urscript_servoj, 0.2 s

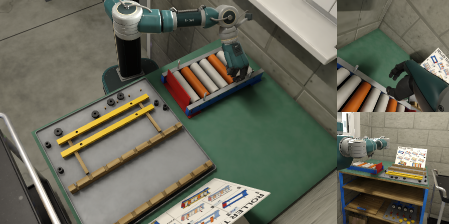R joints 94 -1 -90 74 58 -78 69, 605 191 149, 2 -4 -100, 99 16 1, 25, tips 15 27 124, 24 67 125, 6 66 125, -10 41 62, -22 41 55. Torso joints 634. Base. Camera 1122 -354 1013, -45 25 -86, 40 91 5
servoj([1.6409, -0.0215, -1.5718, 1.2992, 1.0087, -1.3697, 1.2069])
rq_move(190)
set_thumb([0.015, 0.027, 0.124])
set_index([0.024, 0.067, 0.125])
set_middle([0.006, 0.066, 0.125])
set_ring([-0.010, 0.041, 0.062])
set_little([-0.022, 0.041, 0.055])
set_torso([0.634])
set_base([0.000, 0.000, 0.0000])

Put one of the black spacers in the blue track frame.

servoj([1.6454, -0.0222, -1.5671, 1.2986, 1.0141, -1.3757, 1.2032])
rq_move(189)
set_ring([-0.010, 0.041, 0.064])
set_little([-0.021, 0.038, 0.057])
set_base([0.000, 0.000, 0.0003])
